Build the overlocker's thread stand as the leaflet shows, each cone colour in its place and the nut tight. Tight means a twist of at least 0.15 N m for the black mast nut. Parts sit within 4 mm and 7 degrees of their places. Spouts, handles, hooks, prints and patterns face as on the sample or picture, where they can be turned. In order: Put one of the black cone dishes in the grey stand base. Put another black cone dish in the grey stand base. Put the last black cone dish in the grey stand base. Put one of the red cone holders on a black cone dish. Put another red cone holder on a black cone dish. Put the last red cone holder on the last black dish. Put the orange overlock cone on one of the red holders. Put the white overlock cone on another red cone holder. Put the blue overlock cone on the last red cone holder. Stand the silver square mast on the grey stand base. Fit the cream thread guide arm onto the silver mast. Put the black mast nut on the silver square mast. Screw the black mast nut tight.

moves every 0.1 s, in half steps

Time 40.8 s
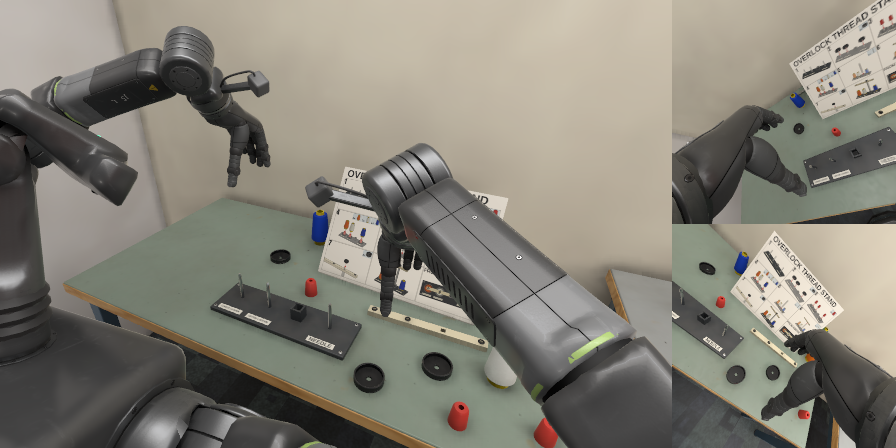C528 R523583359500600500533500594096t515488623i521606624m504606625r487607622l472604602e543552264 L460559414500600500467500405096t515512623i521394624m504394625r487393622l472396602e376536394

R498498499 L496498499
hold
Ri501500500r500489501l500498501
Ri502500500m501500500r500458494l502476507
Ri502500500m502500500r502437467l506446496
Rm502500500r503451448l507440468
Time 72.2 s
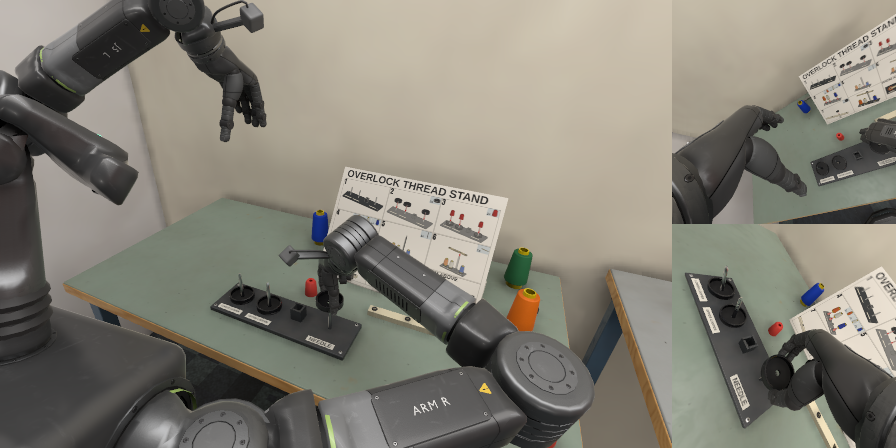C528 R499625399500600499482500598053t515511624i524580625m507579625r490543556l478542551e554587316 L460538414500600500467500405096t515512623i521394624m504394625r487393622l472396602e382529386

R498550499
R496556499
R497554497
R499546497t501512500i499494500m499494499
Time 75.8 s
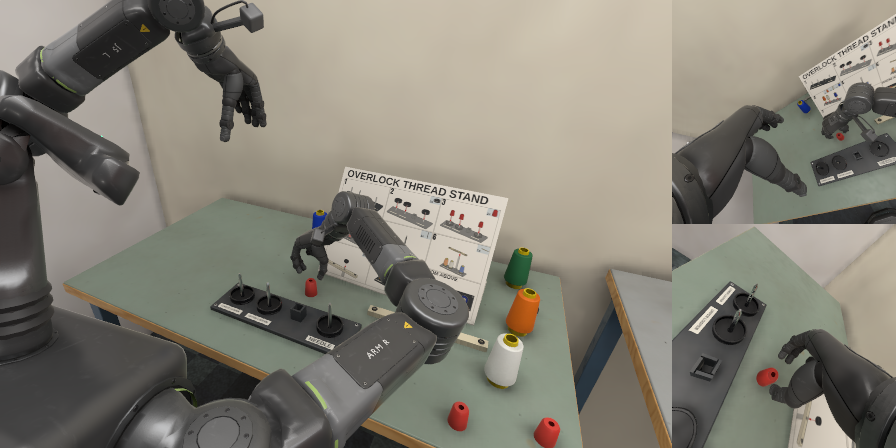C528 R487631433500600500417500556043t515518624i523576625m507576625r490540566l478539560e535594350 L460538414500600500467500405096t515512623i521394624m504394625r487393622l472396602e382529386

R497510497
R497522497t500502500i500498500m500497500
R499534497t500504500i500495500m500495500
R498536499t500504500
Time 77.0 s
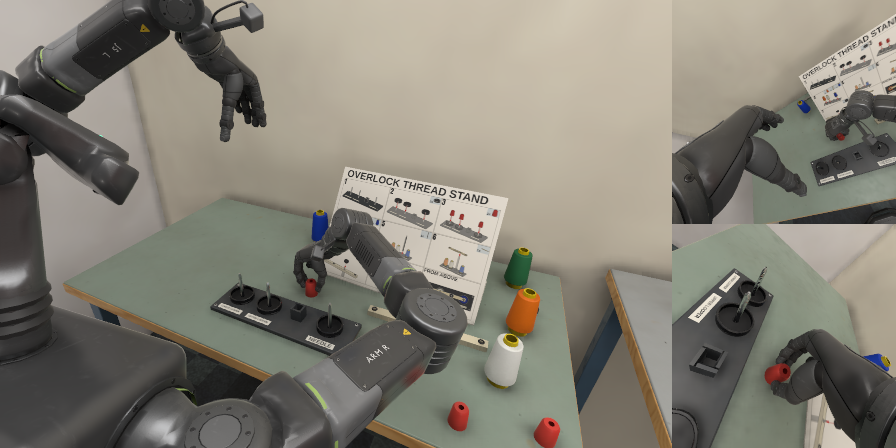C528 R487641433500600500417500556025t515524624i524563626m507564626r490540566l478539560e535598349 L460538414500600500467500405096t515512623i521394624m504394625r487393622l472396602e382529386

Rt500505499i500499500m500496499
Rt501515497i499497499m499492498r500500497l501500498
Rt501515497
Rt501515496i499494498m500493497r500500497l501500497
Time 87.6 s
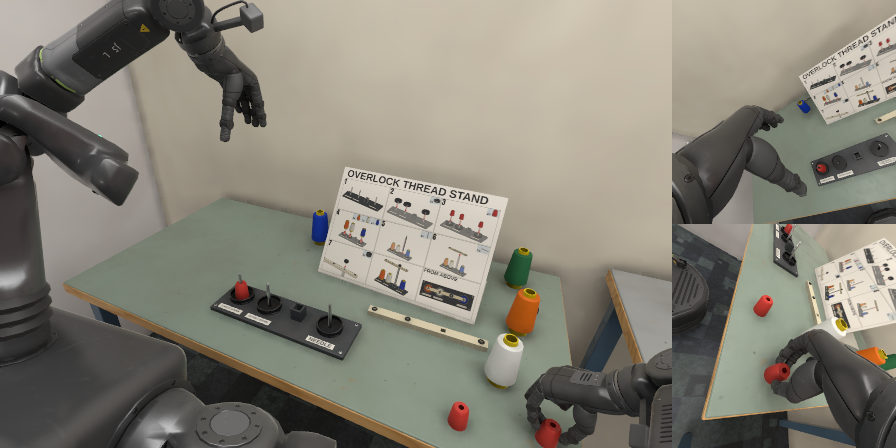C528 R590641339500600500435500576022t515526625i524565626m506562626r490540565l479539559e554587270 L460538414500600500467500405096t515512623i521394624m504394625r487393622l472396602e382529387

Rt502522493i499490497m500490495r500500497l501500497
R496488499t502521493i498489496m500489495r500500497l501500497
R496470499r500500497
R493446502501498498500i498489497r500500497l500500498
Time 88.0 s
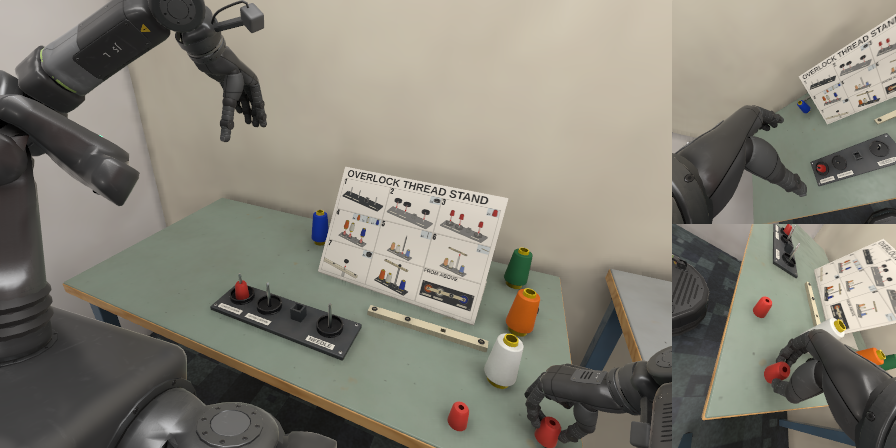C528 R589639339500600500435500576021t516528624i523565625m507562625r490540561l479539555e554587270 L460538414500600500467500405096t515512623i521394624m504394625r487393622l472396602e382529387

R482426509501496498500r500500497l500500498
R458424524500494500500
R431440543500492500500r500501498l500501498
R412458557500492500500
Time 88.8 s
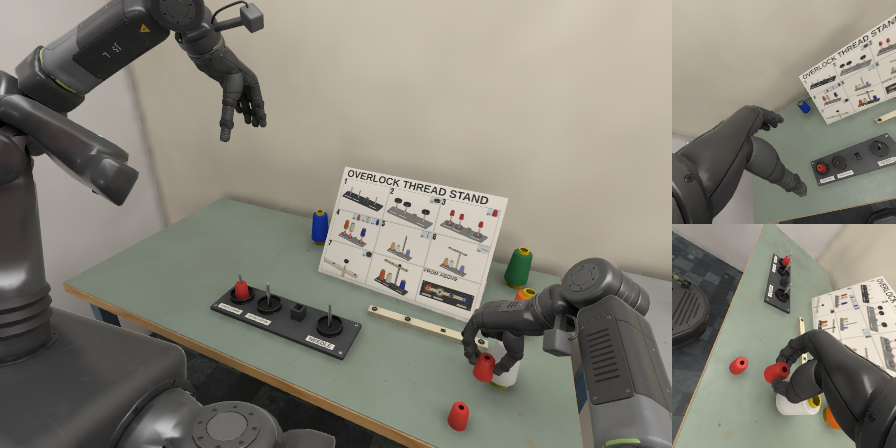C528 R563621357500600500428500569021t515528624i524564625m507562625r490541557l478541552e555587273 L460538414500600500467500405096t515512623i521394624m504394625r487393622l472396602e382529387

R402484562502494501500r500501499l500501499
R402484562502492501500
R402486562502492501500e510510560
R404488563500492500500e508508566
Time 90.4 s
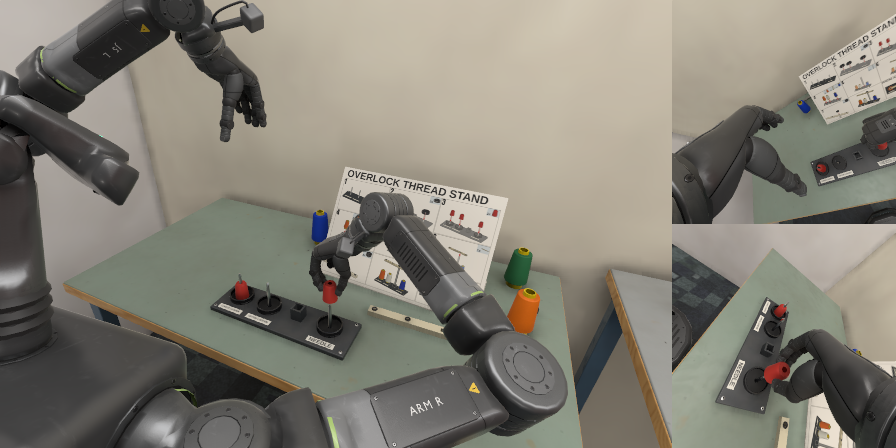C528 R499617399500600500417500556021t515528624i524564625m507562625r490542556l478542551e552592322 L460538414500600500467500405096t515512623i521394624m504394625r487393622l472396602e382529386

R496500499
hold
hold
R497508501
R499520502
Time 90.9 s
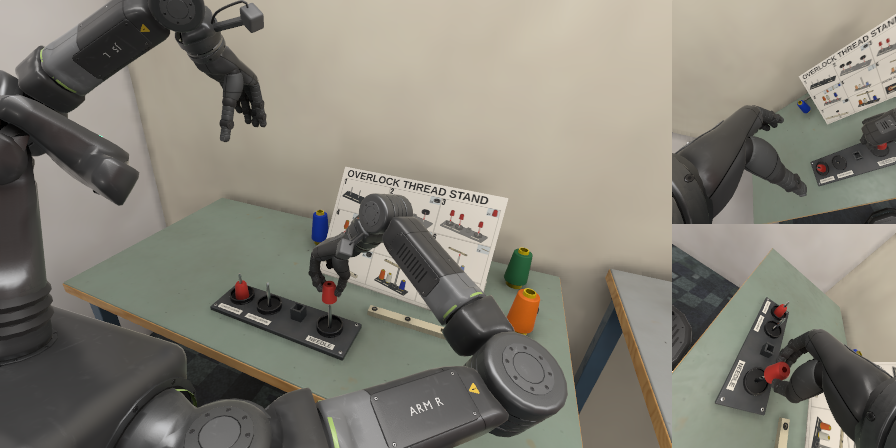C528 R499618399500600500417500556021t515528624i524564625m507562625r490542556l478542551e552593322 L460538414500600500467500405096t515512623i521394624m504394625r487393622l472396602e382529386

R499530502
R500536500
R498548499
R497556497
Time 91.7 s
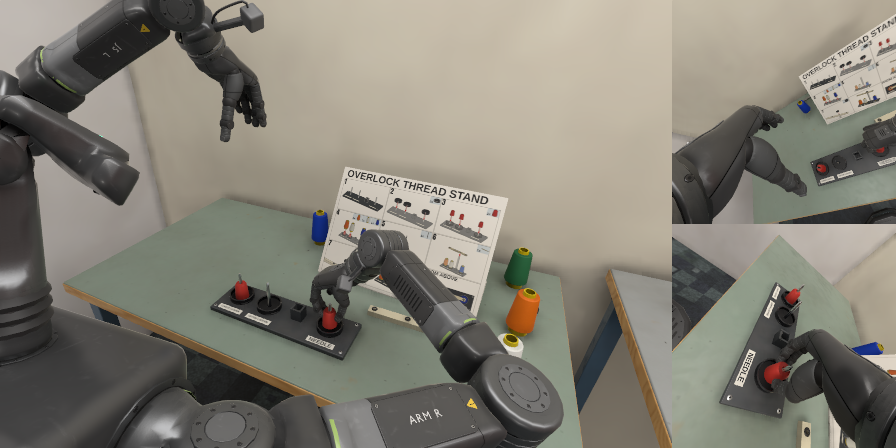C528 R499636400500600500417500556022t515527624i524565625m506562626r490543556l478542551e552600319 L460538414500600500467500405096t515512623i521394624m504394625r487393622l472396602e382529386

R498510499t500499500m500501500r500499500
R498502499500502500500t500499500i500502500m500502500
Rt500498500i500502500m500502500
Rt500495500i500506500m500507500r500500501l500499501
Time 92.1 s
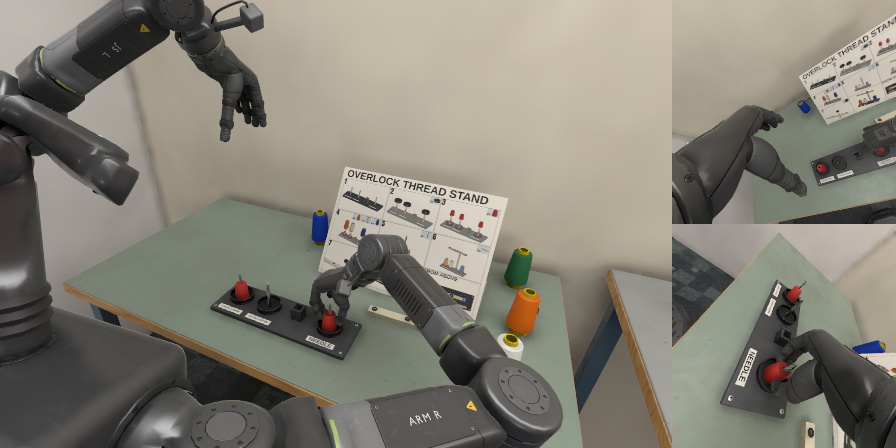C528 R499637400500600500417500557026t515525625i524567625m507565626r490542556l478542551e552601319 L460538414500600500467500405096t515512623i521394624m504394625r487393622l472396602e382529386

Rt500493500i500507500m500510500r500499502l501497503
Rt500495500r500499506l500499504
Rt500498500r500499504l500499503
Rl501499505
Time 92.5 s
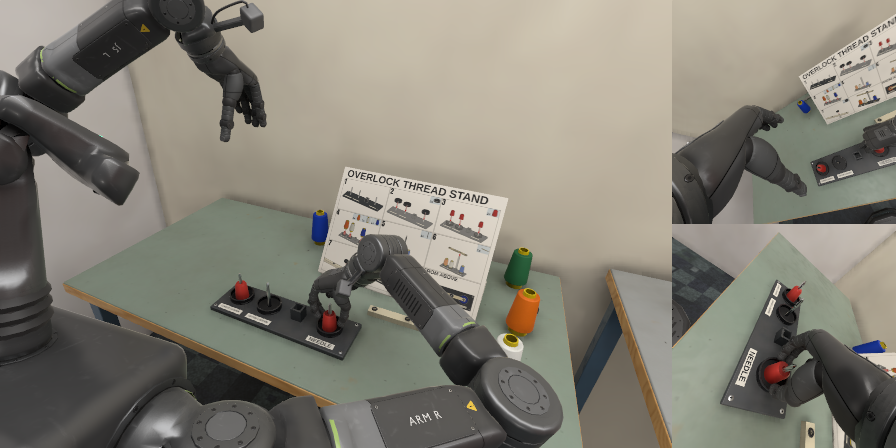C528 R499637400500600500418500557040t515519625i524574625m507575626r490541561l478540554e552601319 L460538414500600500467500405096t515512623i521394624m504394625r487393622l472396602e382529386

R499488497r500500502
R499472497l501500504e501484504
R499448497r500500502l500500502e502474507
R499424497r500500502
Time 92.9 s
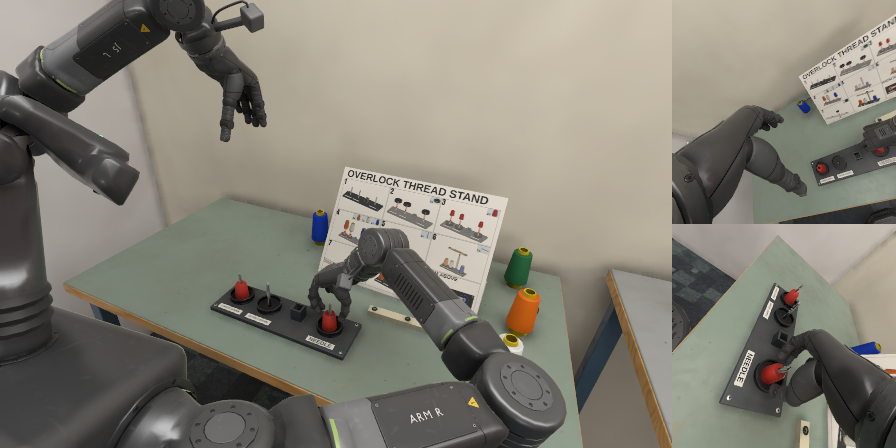C528 R499632399500600500417500556041t515519625i524574625m507575626r490541563l479539559e553598319 L460538414500600500467500405096t515512623i521394624m504394625r487393622l472396602e382529386

R514424482t500499500i500502500m500501500r500500502
R542442455r500500502
R569472432
R578494422
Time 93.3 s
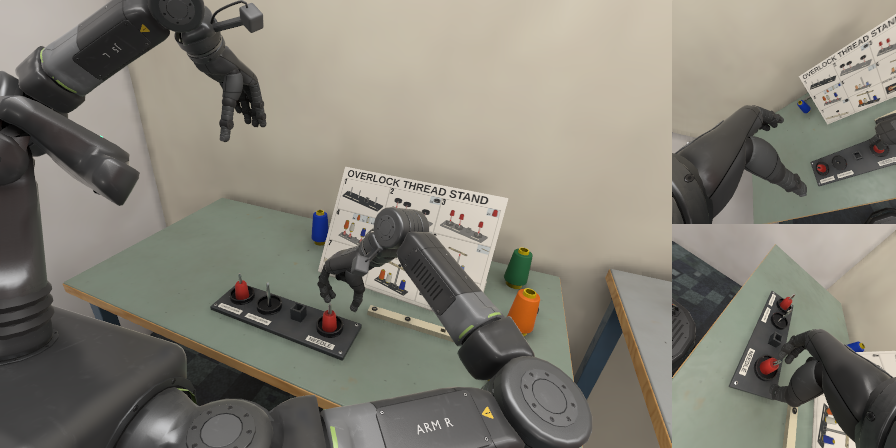C528 R507621392500600500418500557043t515518625i524576626m507576626r490541566l479539559e555594311 L460538414500600500467500405096t515512623i521394624m504394625r487393622l472396602e382529386

R579506421
R576510422
R577510424
R577510424
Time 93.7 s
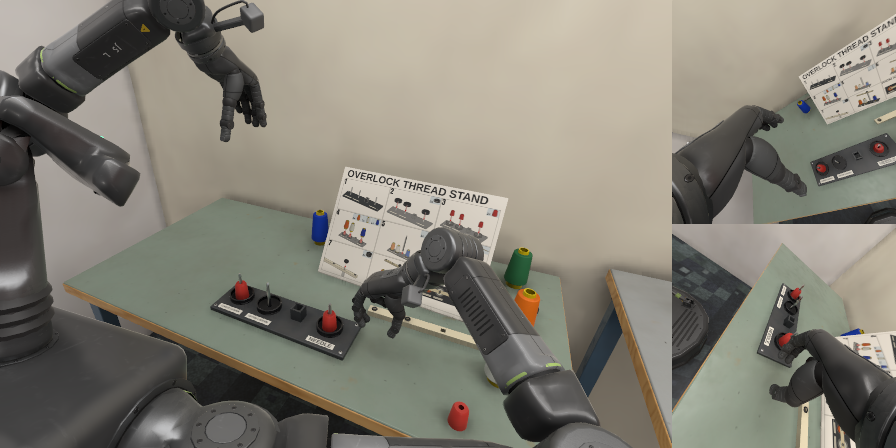C528 R524623376500600501418500557043t515518625i524576626m507576626r490541566l479539559e557592291 L460538414500600500467500405096t515512623i521394624m504394625r487393622l472396602e382529386

R578510422
R579510421
R578510422
R575510426
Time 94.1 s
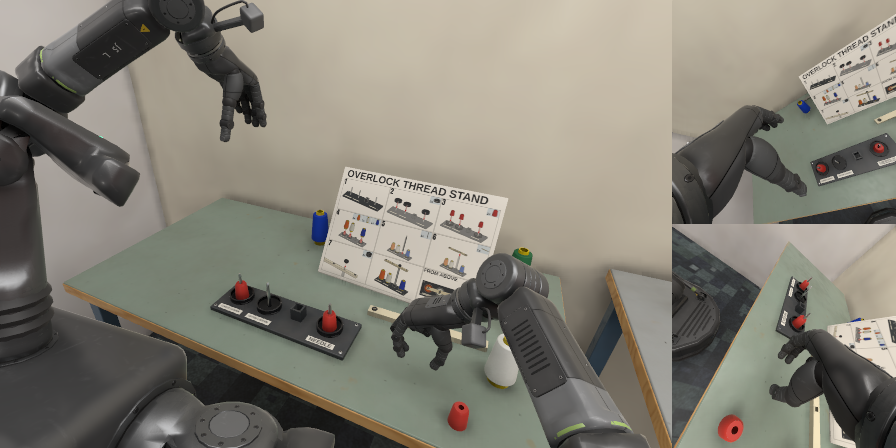C528 R541625360500600501418499557043t515518625i524576626m507576626r490541566l479539559e555588274 L460538414500600500467500405096t515512623i521394624m504394625r487393622l472396602e382529386

R569512432
R559514442
R542516457
R526516473
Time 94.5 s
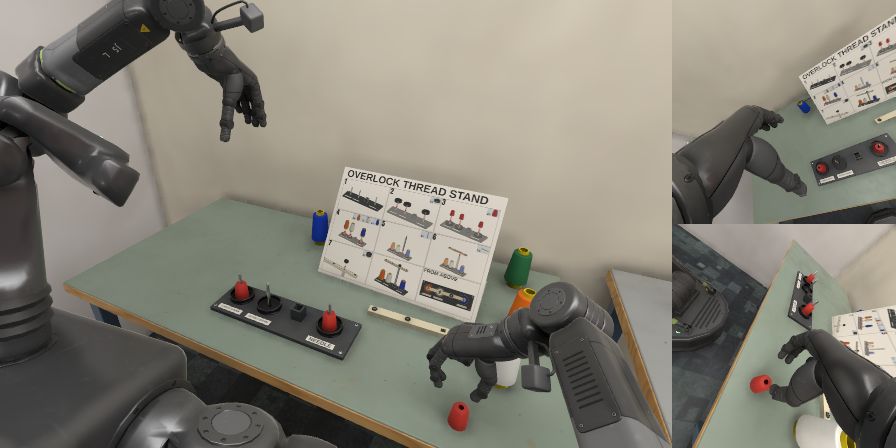C528 R553629348500600500418499557043t515518625i524576626m507576626r490541566l479539559e552584265 L460538414500600500467500405096t515512623i521394624m504394625r487393622l472396602e382529387

R511514487
R504510495
R499504497
hold
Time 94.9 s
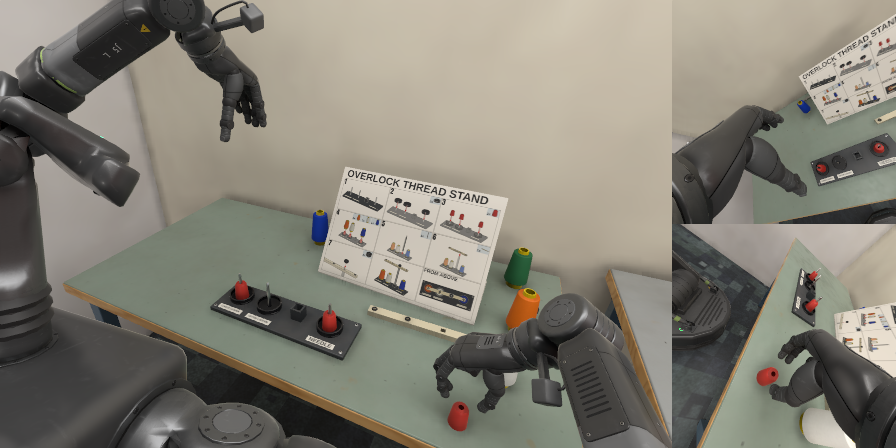C528 R555632347500600500417500556043t515518625i524576626m507576626r490541566l479539559e552583264 L460538414500600500467500405096t515512623i521394624m504394625r487393622l472396602e382529387

hold
hold
R498510499
R498522499501498498500t500504500i500497500m500496500
R498534499t500506500i500495500m500494500
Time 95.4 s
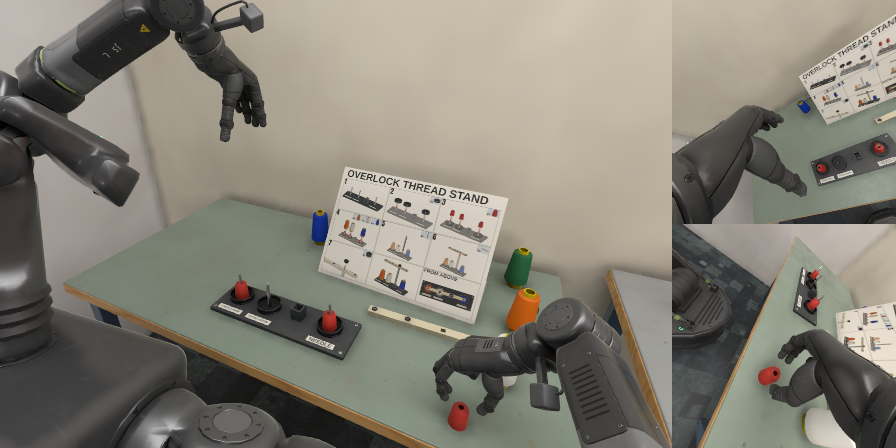C528 R555634346500600500417500556041t515519625i524575626m507575626r490541566l479539559e552583264 L460538414500600500467500405096t515512623i521394624m504394625r487393622l472396602e382529387

R498536499t500506500i500495500m500494500
R498530499t500505500i500494500m500494500
R496520499500500500500t500505500i500494500m500494500
R496510499t500505500i500494500m500494500
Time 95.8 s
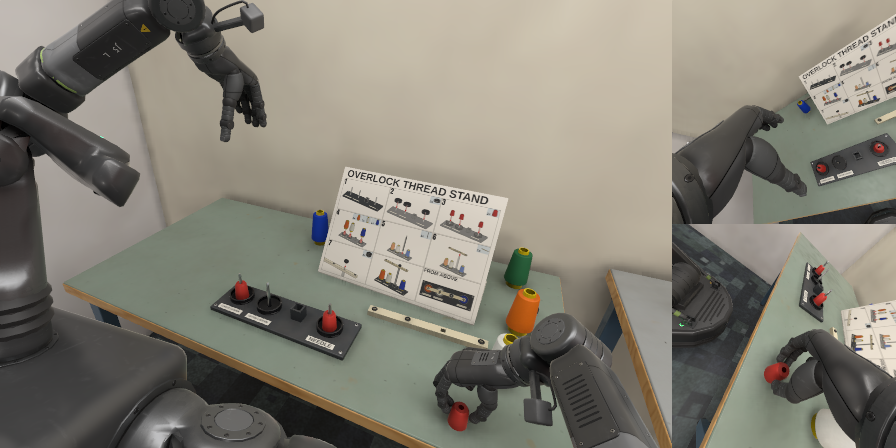C528 R555641347500600500417500556026t515526625i524568626m507567626r490541566l479539559e552583264 L460538414500600500467500405096t515512623i521394624m504394625r487393622l472396602e382529387

Rt500505500i500494500m500494500
R498498499500502500500t500504499i499498500m500497499
Rt501513496i499495498m499495497r500500498l500501498
Rt502521493i498492497m499492496r500500497l501500497
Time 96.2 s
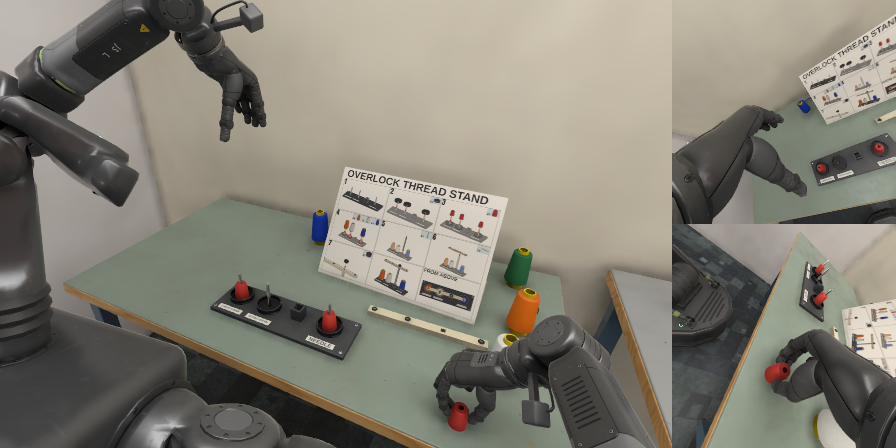C528 R555641347500600500417500556023t515527625i524565626m507564626r490541565l478539559e552583264 L460538414500600500467500405096t515512623i521394624m504394625r487393622l472396602e382529387

Rt502523493i499490497m499490496l501501497
Ri499488497m500489496r500500497l501501497
R494490500r500500497
R484478503r500500497l500500498
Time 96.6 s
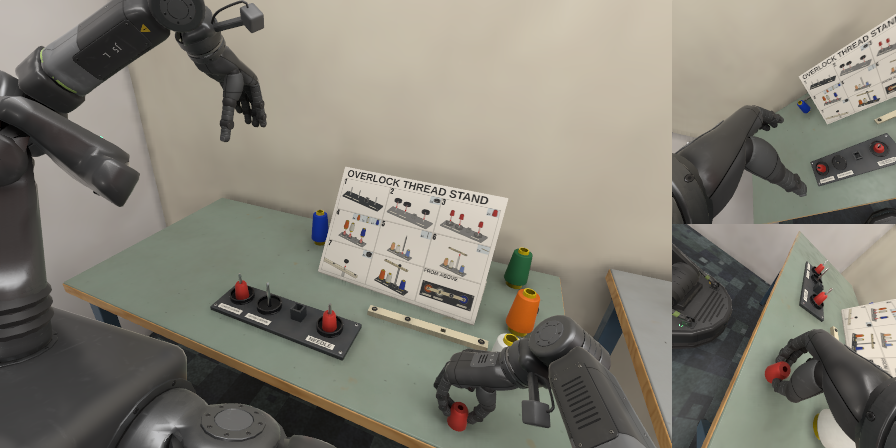C528 R555641347500600500417500556021t515529624i524565626m507564625r490541561l479540555e552583264 L460538414500600500467500405096t515512623i521394624m504394625r487393622l472396602e382529387

R465470512500496500500r500500497l500500498
R438472522500492500500
R414476533500490500500r500501497l500501498
R399474538500488500500
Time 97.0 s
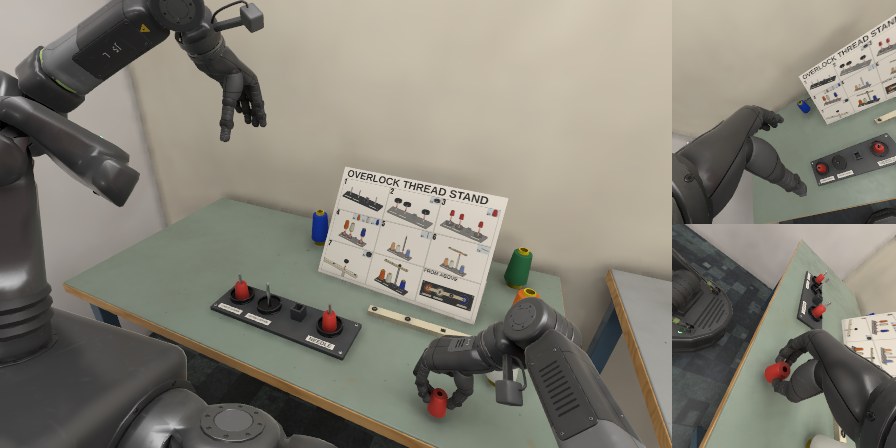C528 R544636351500600500415500553021t515529624i525565626m507564625r490541558l479540553e552584266 L460538414500600500467500405096t515512623i521394624m504394625r487393622l472396602e382529387

R391472544500484500500
R392472547500484500500r499501499l500501499
R395474550502486501500e518524573
R395474552502486501500e515520583
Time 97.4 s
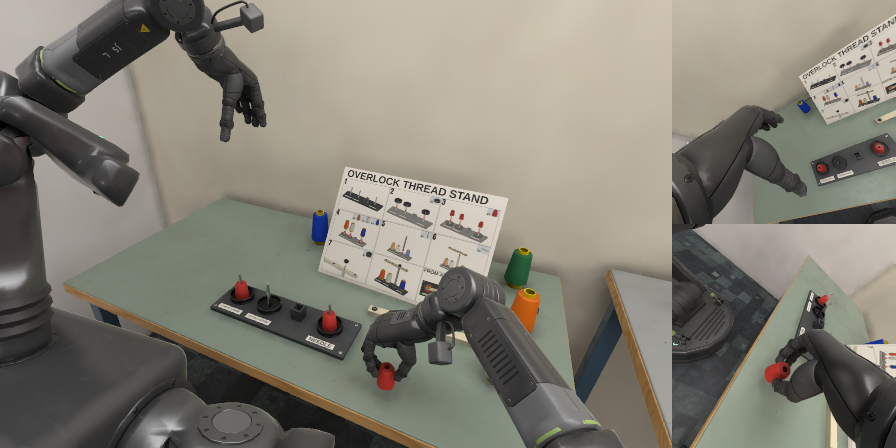C528 R522631360500600500410501543021t515529624i525565626m507564625r490542556l478542551e556589278 L460538414500600500467500405096t515512623i521394624m504394625r487393622l472396602e382529386

R398472555500484500500
R400474556500484500500
R402474562500484500500
R405474566502486501500
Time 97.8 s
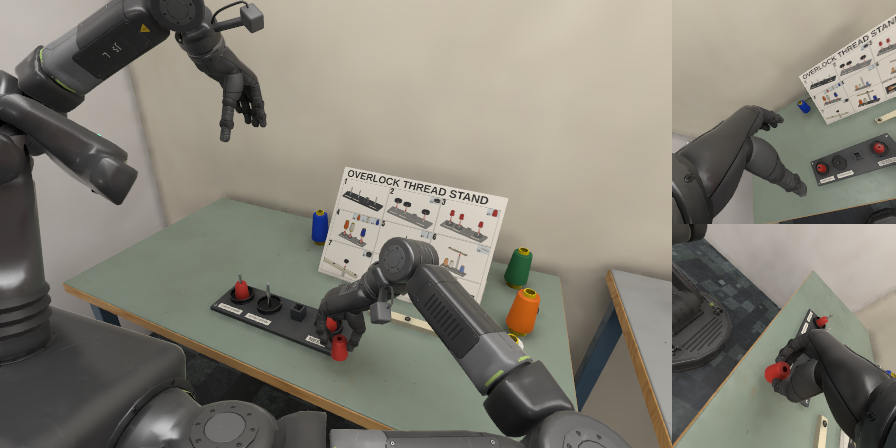C528 R502626372501600500406501533021t515529624i525565626m507564625r490542556l478542551e557594300 L460538414500600500467500405096t515512623i521394624m504394625r487393622l472396602e382529387

R409472571502486501500e478504625
R412472574500486500500e469496627
R418472583500484500500e460494624
R425476587502484501500
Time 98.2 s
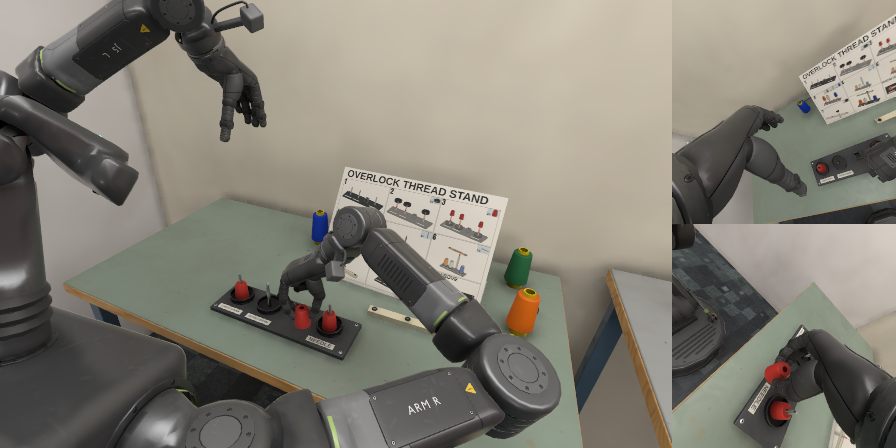C528 R484621388501600499403501523021t515529624i525565626m507564625r490542556l478542551e551594326 L460539414500600500467500405096t515512623i521394624m504394625r487393622l472396602e382529386

R428474592502486501500
R428478590500486500500
R435482584502486501500
R444488574502488501500
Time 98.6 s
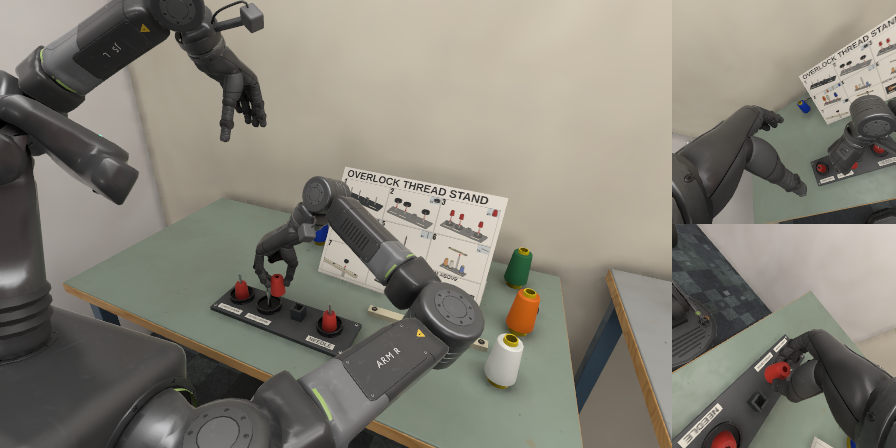C528 R469617407500600499401500512021t515529624i525565626m507564625r490542556l478542551e537592348 L460538414500600500467500405096t515512623i521394624m504394625r487393622l472396602e382528386

R458494558502490501500e447486554
R470498539e463490536
R482502522503496499500
R491506508
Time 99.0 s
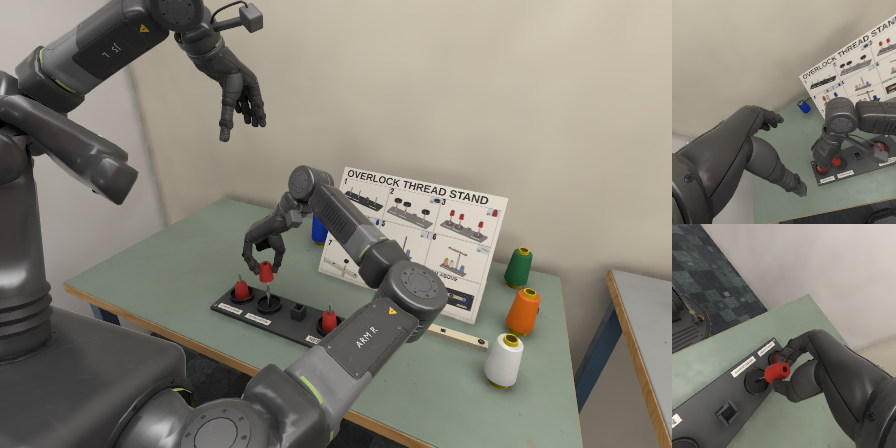C528 R463617416500600500400500507021t515529624i525565626m507564625r490542556l478542551e528591357 L459539414500600500467500405096t515512623i521394624m504394625r487393622l472396602e382529386

R497502503
hold
hold
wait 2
R499498497
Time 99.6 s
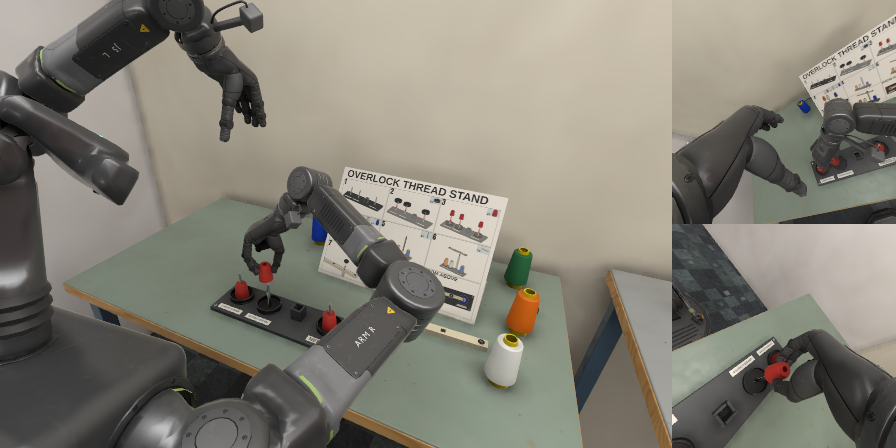C528 R463617417501600500400501507021t515529624i525565626m507564625r490542556l478542551e528591357 L459538414500600500467500405096t515512623i521394624m504394625r487393622l472396602e382529386

Rt503522493i497488496m499490496r500501499
hold
R501498498
hold
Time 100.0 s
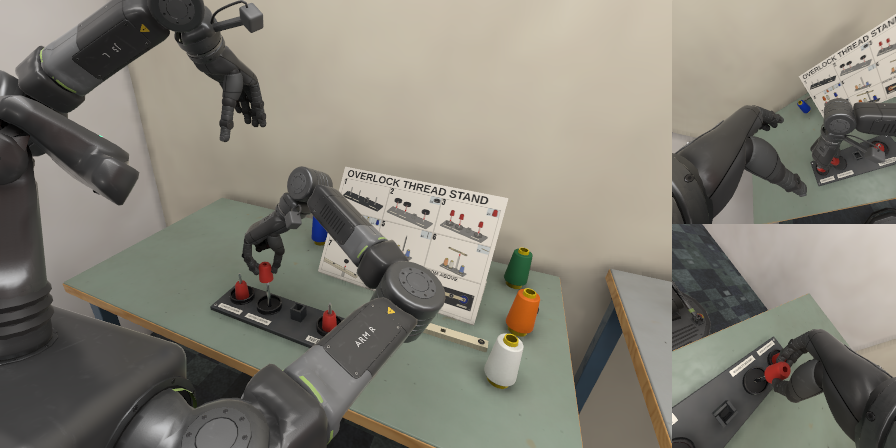C528 R463617417501600500400501507021t515529624i523565626m506563625r490543556l478542551e528591357 L459538414500600500467500405096t515512623i521394624m504394625r487393622l472396602e382529386

R499498497
hold
R499504497
R501514498
R501526498
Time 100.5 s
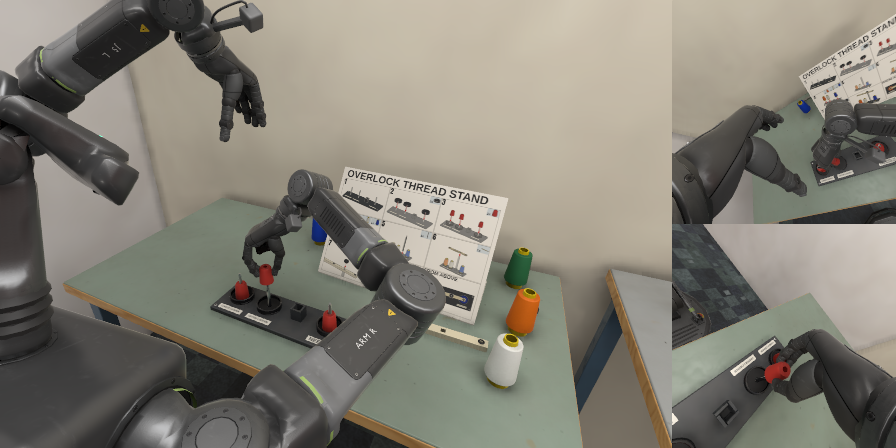C528 R463620416501600500400501507021t515529624i523565626m506563625r490543556l478542551e528592357 L459538414500600500467500405096t515512623i521394624m504394625r487393622l472396602e382529386

R501532498
R499542497
R498554499
R498558499
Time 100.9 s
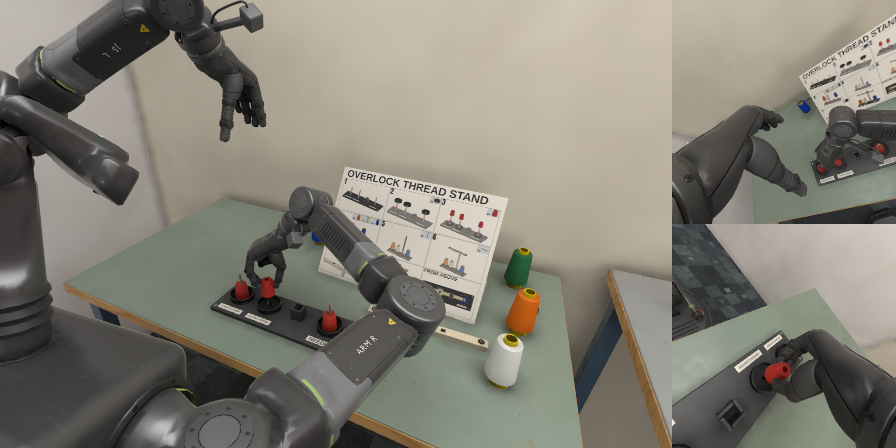C528 R463630417501600500400501507021t515529624i523565626m506563625r490543556l478542551e528597356 L459538414500600500467500405096t515512623i521394624m504394625r487393622l472396602e382529386

R499548497
R499536497t501511497i499494498m500495498e501514496
R499524497t499500500i500499500m500499500
R498514499t500499500i500501500m500501500
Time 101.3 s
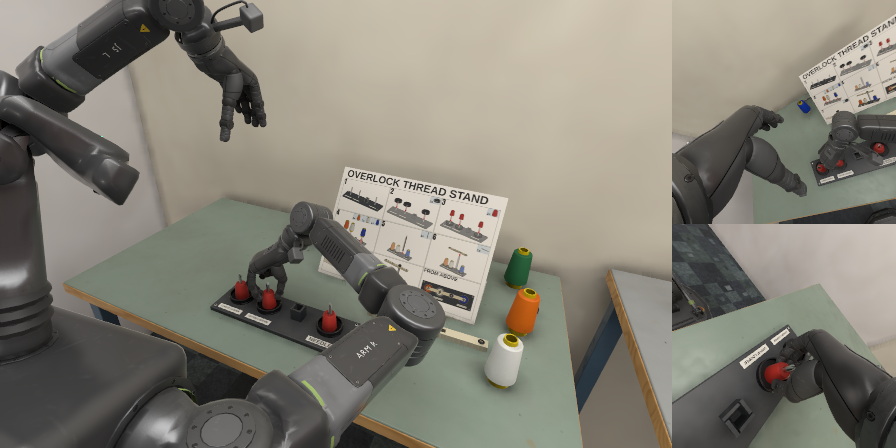C528 R463637416501600500400501507023t515527625i523566626m506564626r490543556l478542551e529600355 L459538414500600500467500405096t515512623i521394624m504394625r487393622l472396602e382529386

Rt500499500i500502500m500502500
Rt500499500i500502500m500503500
Rt500498500i500503500m500503500
Rt500493500i500507500m500509500r500499504l501498502
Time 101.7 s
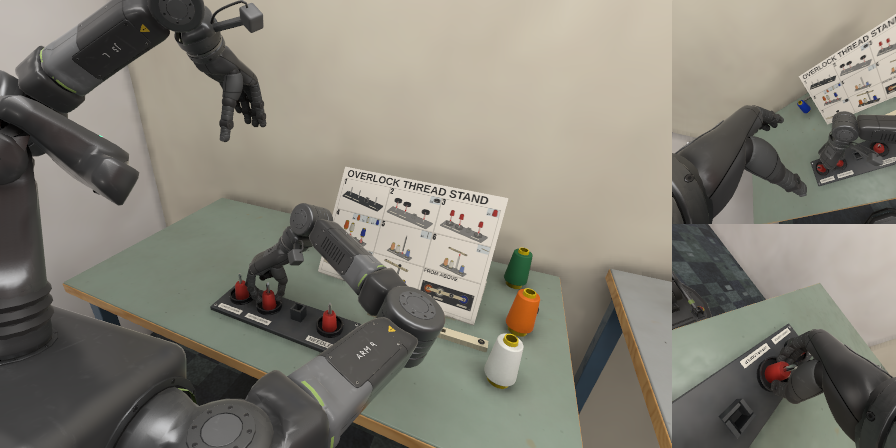C528 R463637417501600500400501507029t515525625i523569626m506568626r490543556l478542551e529601355 L459538414500600500467500405096t515512623i521394624m504394625r487393622l472396602e382529386

Rl500499503
Rr500498507l500498506
R499498497l500499504
R499496497r500500503 L496498499
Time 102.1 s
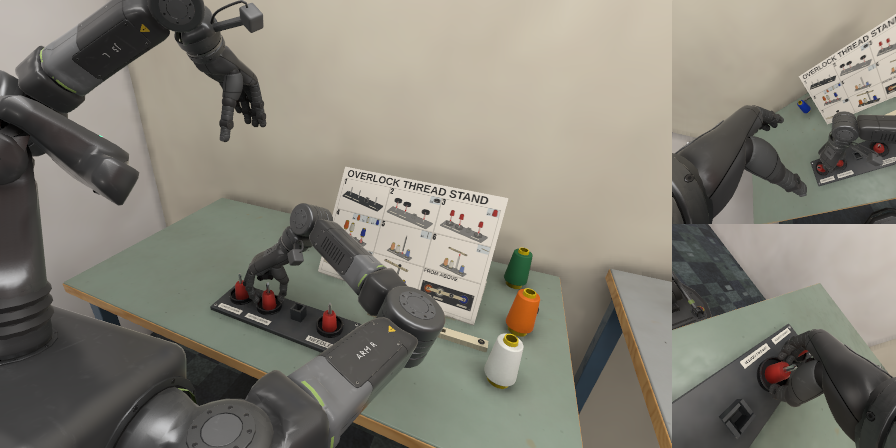C528 R463637416501600500400501507041t515519625i523574626m506575626r490540563l478539557e529601355 L459538414500600500467500405096t515512623i521394624m504394625r487393622l472396602e382529386

R499480497r500500502l501500502 L484498503
R498460499500504500500r500500502 L468498508
R500434500500514500500l500500502 L444498517
R509418499500524500500t500498500i500502500m500502500r500500501 L425498524
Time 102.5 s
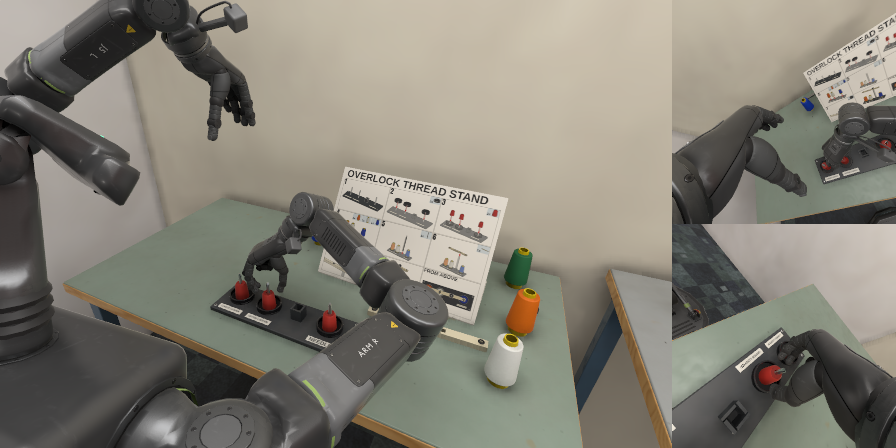C528 R463628417500600500401500513041t515519625i523574626m506575626r490541565l478539559e529598355 L452539417500600500467500405096t515512623i521394624m504394625r487393622l472396602e377529388

R542422495500532500500t500493500i500508500m500507500r500500501l500500501e531460475 L411498528
R575442489500536500500t500491500i500509500m500509500e549468453 L406498530
R601466487500538500500e556482438 L413498528
R610482486500538500500e553492435 L424498526
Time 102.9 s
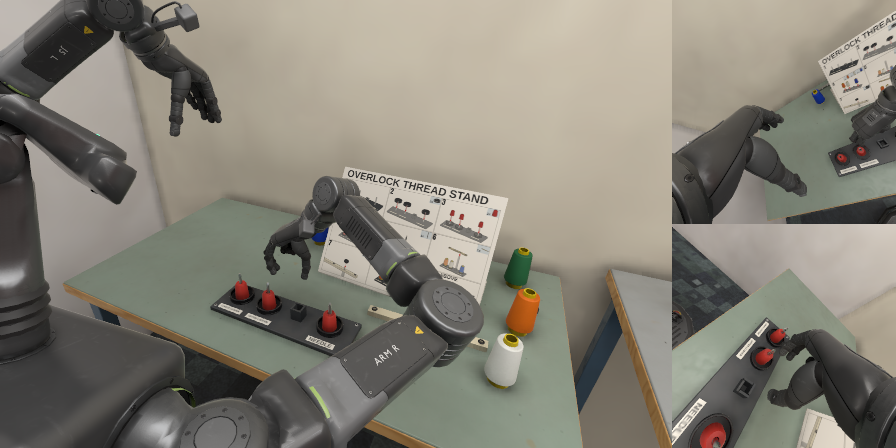C528 R479618415501600500407500538058t515510625i523583626m506584626r490541566l478539560e538591346 L434539423500600500467500405096t515512623i521394624m504394625r487393622l472396602e361533391

R612488486500538500500e550496432 L441498519
R610488486500536500500e543496434 L458498512
R610488486500536500500e537494438 L478498503
R612486486500536500500e532494441 L492496499
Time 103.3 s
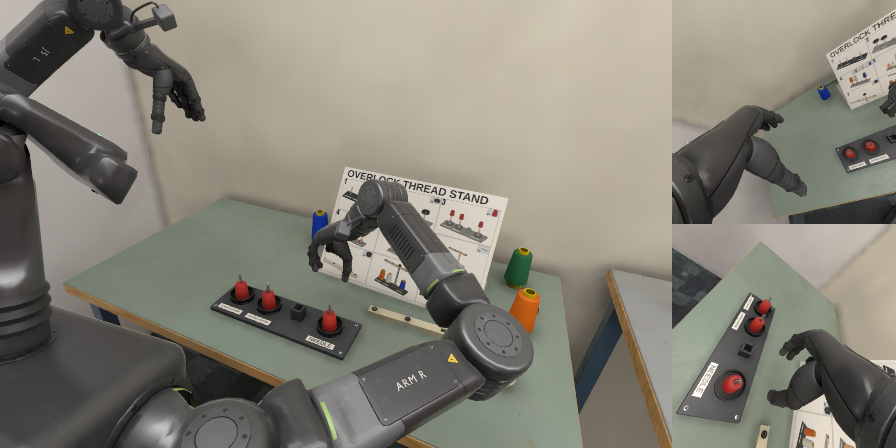C528 R502616412500600500421500561059t515510625i523584626m506584626r490541566l478539560e548590332 L426539425500600500467500405096t515512623i521394624m504394625r487393622l472396602e354535391

R612488486500536500500e527494444
R609488487500536500500
R607488487500538500500
R607488487500538500500
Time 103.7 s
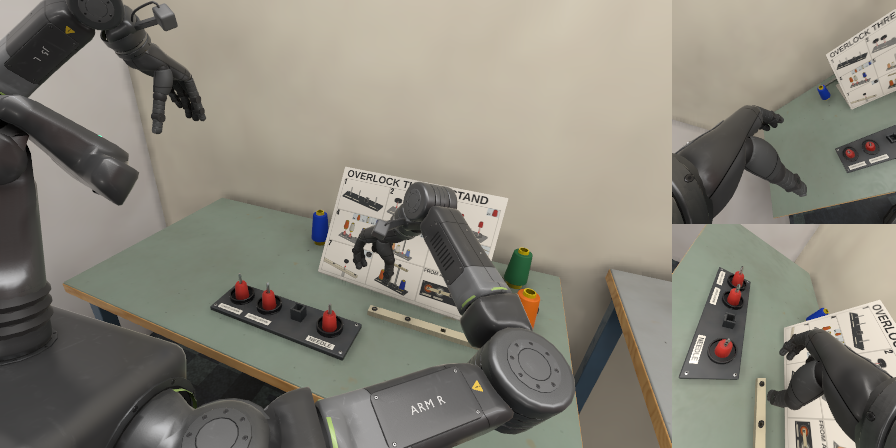C528 R525614410499600500440499580059t515510625i523584626m506584626r490541566l478539560e553589321 L426538425500600500467500405096t515512623i521394624m504394625r487393622l472396602e354535391

R609488487501536498500
R607488487499536497500
R607488487498536499500e506488475
R607486487500538500500e506486477
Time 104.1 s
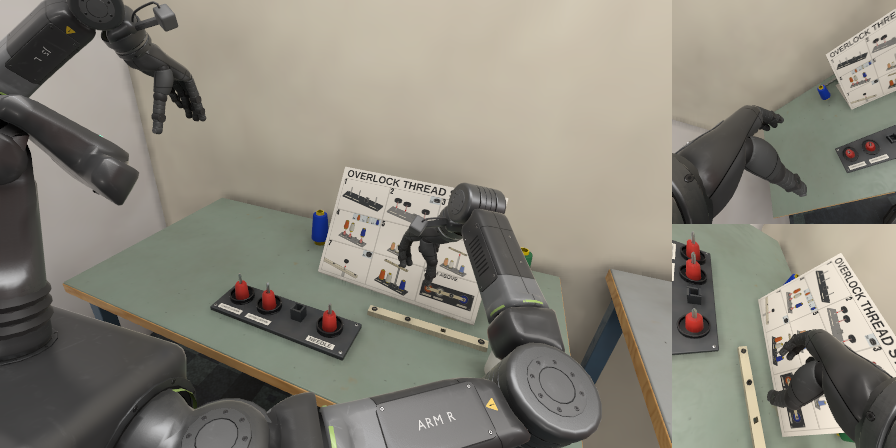C528 R548612408499600500462500593059t515510625i523584626m506584626r490541566l478539560e555588314 L427538425500600500467500405096t515512623i521394624m504394625r487393622l472396602e354535391

R610486486501538498500
R610488486501536498500
R609486487501536498500
R609486487501538498500
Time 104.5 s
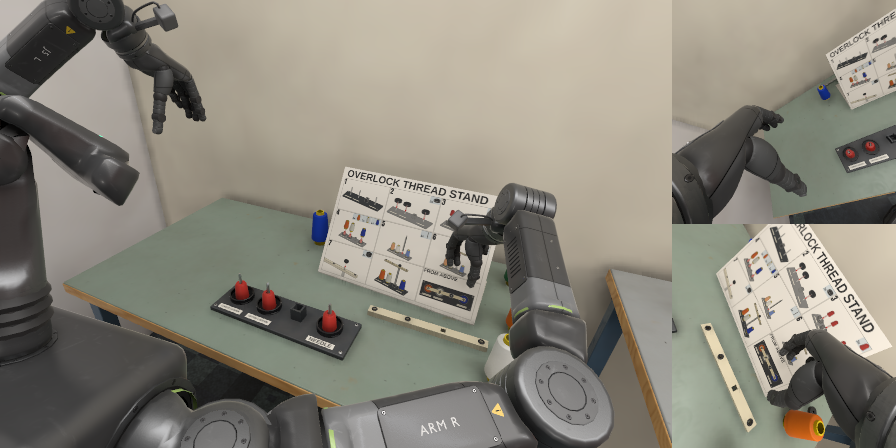C528 R572610405499600500488500599059t515510625i523584626m506584626r490541566l478539560e556586311 L427538425500600500467500405096t515512623i521394624m504394625r487393622l472396602e354535391

R607486487501538498500
R606488486500536500500
R607490489500536500500e491476529
R602494489501536498500e489476534
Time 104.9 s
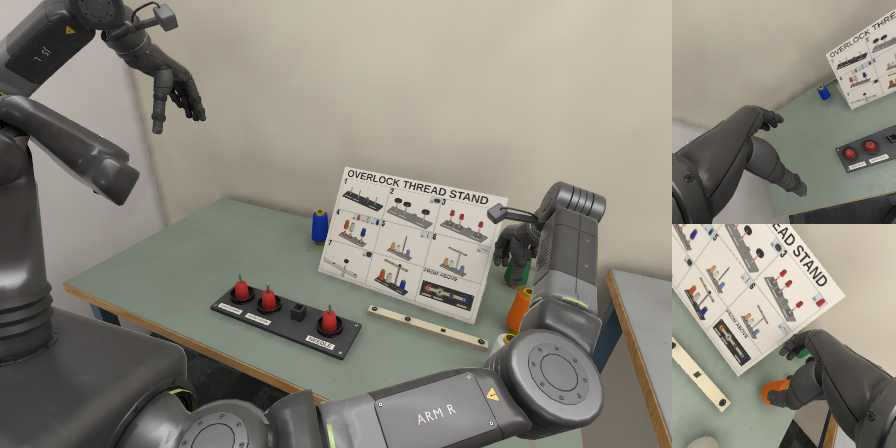C528 R594608403499600500514500599059t515510625i523584626m506584626r490541566l478539560e555583315 L427538425500600500467500405096t515512623i521394624m504394625r487393622l472396602e354535391

R585508490501532496500
R561526493499526497500
R533530496499518497500
R513524498501512498500
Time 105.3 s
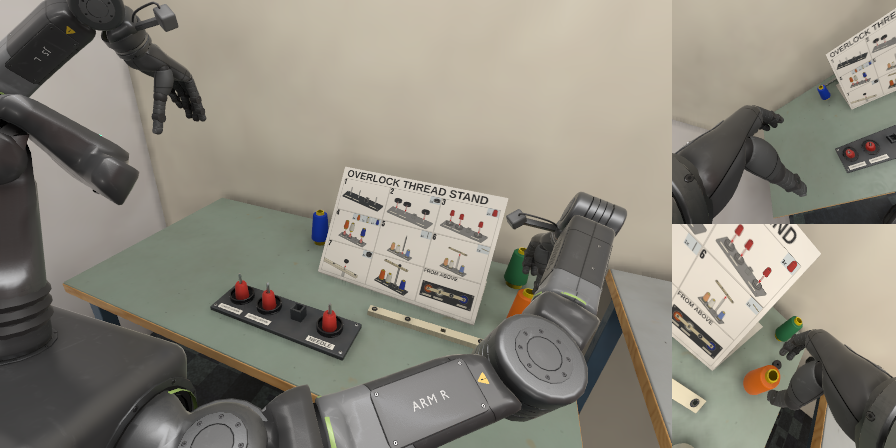C528 R606613401499600500530500595059t515510625i523584626m506584626r490541566l478539560e553583320 L427539425500600500467500405096t515512623i521394624m504394625r487393622l472396602e354535391

R501516498
R498508499501504498500
hold
R496498499
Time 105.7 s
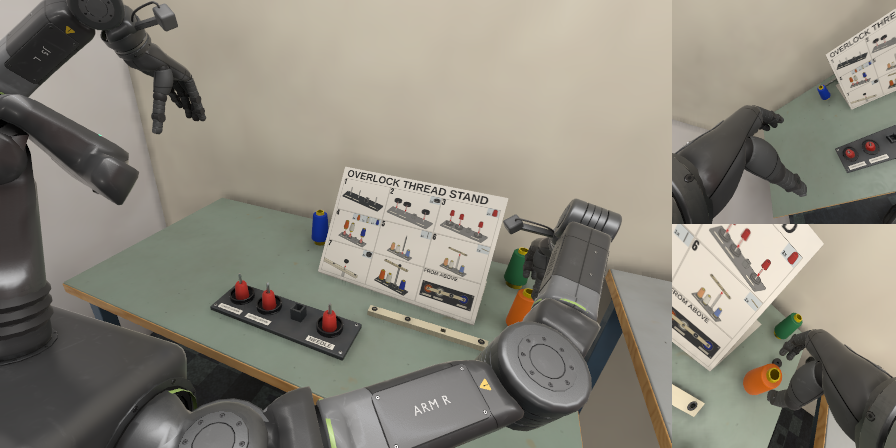C528 R606615401500600500533500594059t515510625i523584626m506584626r490541566l478539560e554584318 L427538425500600500467500405096t515512623i521394624m504394625r487393622l472396602e354535391

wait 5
R496496499
hold
R496496499
hold
hold
R496510499
R496526499t500504500i500498500m500497500
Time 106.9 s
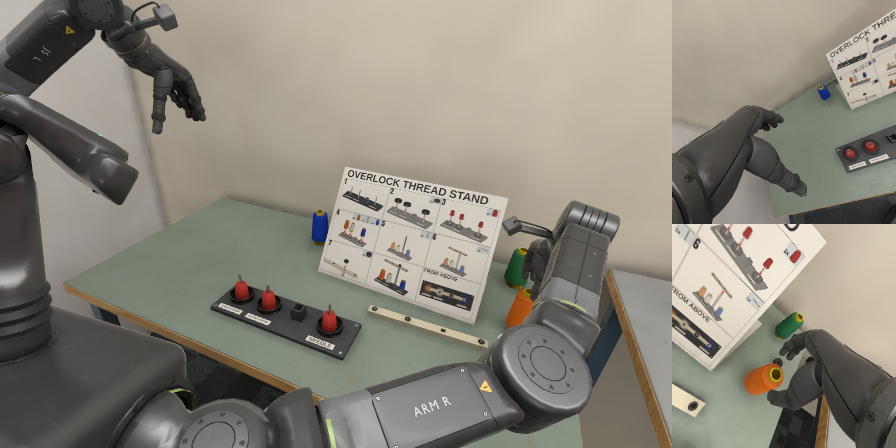C528 R606617401500600500533500594059t515510625i523584626m506584626r490541566l478539560e554585318 L426538425500600500467500405096t515512623i521394624m504394625r487393622l472396602e354535391

R498540499t500506500i500496500m500495500
R498542499i500496500m500495500
R498536499t500504500i500495500m500494500
R496524499t500504500i500495500m500494500
